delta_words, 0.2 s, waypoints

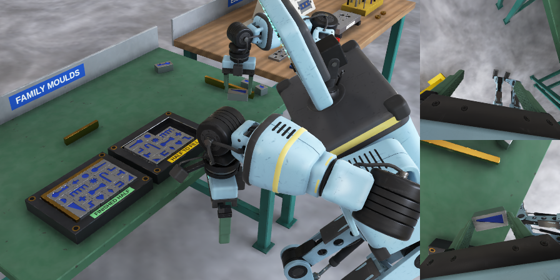R 100 896 1592, 0 100 0, 99 0 -15, 72. L 20 721 763, 0 100 0, -12 0 99, 110. Base. Camera 997, 0 57 82, 100 0 0

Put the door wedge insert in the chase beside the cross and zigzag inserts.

R left 27 up 4 near 24 ccw 22 close 10 L right 0 tipaway 0 B500500500
